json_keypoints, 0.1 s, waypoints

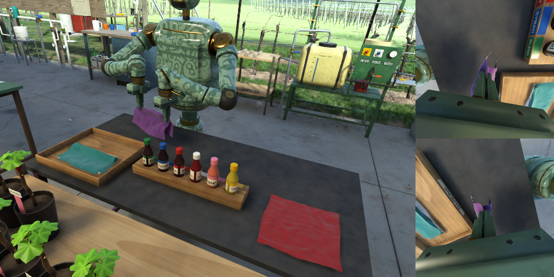R 351 -56 170, -1 1 -100, -100 8 1, 2. L 368 137 156, -1 0 -100, 100 -8 -1, 2. Base. Camera 1207 890 666, -75 -46 -48, -55 83 5
{"right": {"points": [351.6, -56.9, 289.7, 361.9, -57.1, 169.6, 340.0, -55.3, 169.8]}, "left": {"points": [369.2, 136.6, 275.8, 379.2, 135.7, 155.7, 357.1, 137.5, 155.9]}, "base": [0.0, 0.0, 0.000]}

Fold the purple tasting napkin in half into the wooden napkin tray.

{"right": {"points": [382.6, -112.8, 302.9, 402.9, -112.2, 184.2, 383.0, -111.7, 182.4]}, "left": {"points": [389.9, 80.6, 290.2, 409.7, 80.7, 171.4, 389.8, 81.1, 169.7]}, "base": [0.0, -0.5, 0.000]}
